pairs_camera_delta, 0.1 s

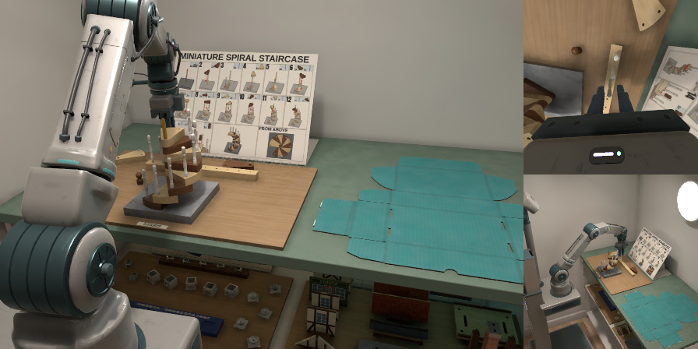R -232 -90 1137, 4 90 43, 4 -43 90, 23. Camera 511, -3 -90 -44

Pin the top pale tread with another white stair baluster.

position x=+0 y=+0 z=+0 rotation rx=+0.0 ry=-0.2 rz=-0.1
